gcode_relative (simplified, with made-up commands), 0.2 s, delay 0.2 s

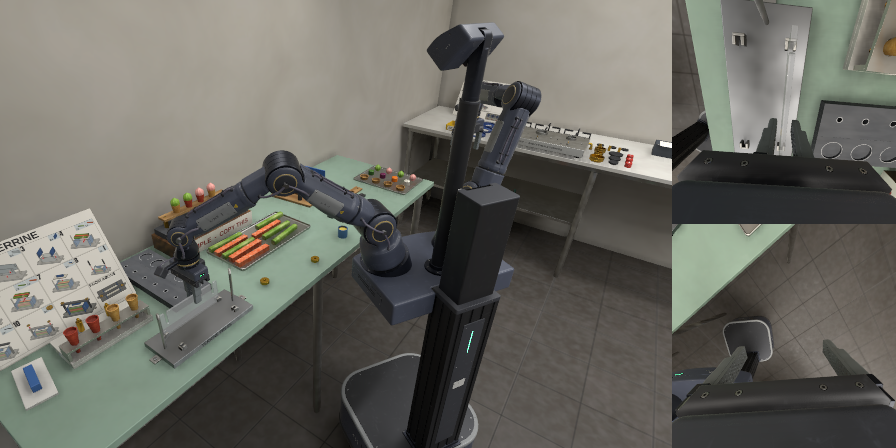R 387 -405 316, 0 0 -100, 0 -100 0, 110. L 152 735 85, 1 0 -100, 86 50 0, 20. Base. Camera -860 776 888, 78 -38 -50, -42 -91 3

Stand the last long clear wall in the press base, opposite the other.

T2 G91 G1 X0.8 Y-6.1 Z17.0 A0.0 B0.1 C-6.7 S39.7
